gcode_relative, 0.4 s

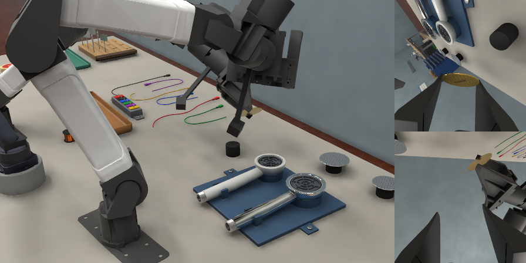R 396 -325 196, 81 44 -38, -46 89 3, 75. L 428 -237 104, 23 -82 -53, 58 55 -60, 59. Camera -243 -909 504, 56 71 -43, 77 -64 -5

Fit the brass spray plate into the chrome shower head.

T1 G91 G1 X-0.5 Y44.7 Z1.6 A6.4 B-10.2 C7.3 S75.0
T2 G91 G1 X20.7 Y9.8 Z39.5 A-20.2 B17.5 C-0.3 S57.4
